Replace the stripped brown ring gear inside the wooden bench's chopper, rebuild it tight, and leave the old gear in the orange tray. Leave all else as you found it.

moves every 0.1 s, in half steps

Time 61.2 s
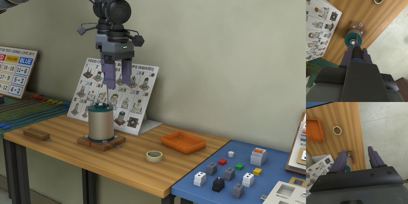C515 R473560503500600500444500417062e477478432 L458558554501600500488500401030e402467598

hold
hold
hold
L498496499500522500500e498488496
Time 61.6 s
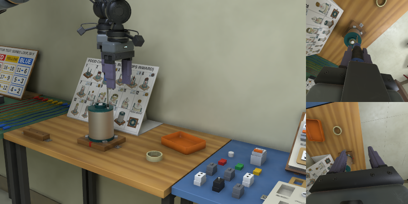C515 R473560503500600500444500417062e477478432 L458558554501600500490500401030e402468598

L498490499500550500500
L500490500500580500500e493470488
L500496500500604500500e494468484
L501498498500614500500
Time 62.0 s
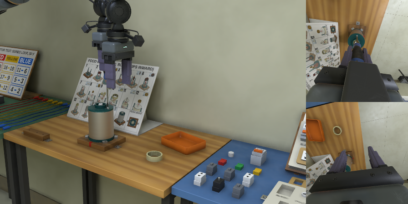C515 R473560503500600500444500417062e476478431 L458556554500600499430500429030e401463596

L501500498500616500500e495470482
L500500500500616500500
L499498502500616500500e492466479
L500500500498616499500
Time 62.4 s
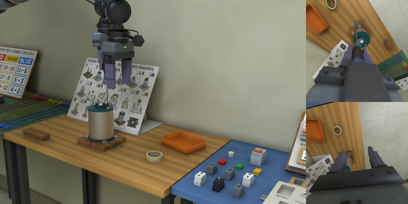C515 R473559503500600500444500417062e477478432 L458556554499600499401499510030e400456591

L500500500498616499500e492466471
L500498500500616500500
L500498500501616498500
L500500500500616500500
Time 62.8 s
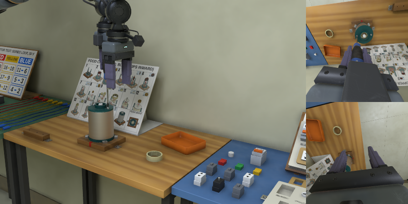C515 R473560503500600500444500417062e477478432 L458557554499600500446499584030e398449585

L500500500500616500500e494484480
L502498501498616499500e497494493
L501498503500616500500e499500502
L499500502500616500500e501502503
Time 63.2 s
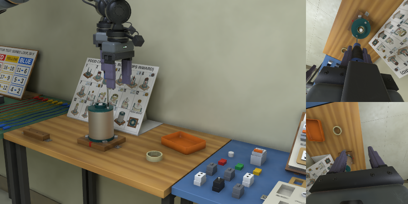C515 R473560503500600500444500417062e477478432 L458556554499600501531500595030e397447582

L500500500500618500500e501502503
L501500498500618500500e501502503
L501500498500616500500e500500500
L500500500500616500500e498496499
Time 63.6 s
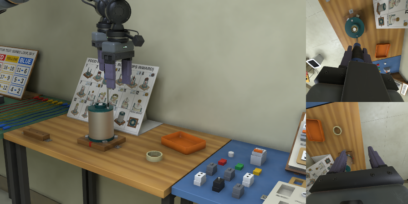C515 R473560503500600500444500417062e476478431 L458556554500600501594500534030e398447582

L500500500500612500500e500500504
L500506500500594500500e505514515
L500512500500560500500e509526523
L500510500500486500500e510530525
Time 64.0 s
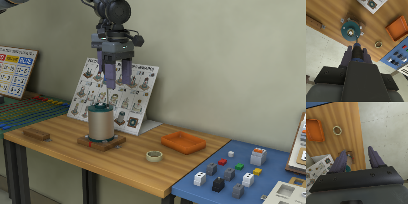C515 R473560503500600500444500417062e477478432 L458558554500600501598500480030e398450585

L500504500500418500500
L500504500500388500500
L500504500498382499500
L499504502498380499500
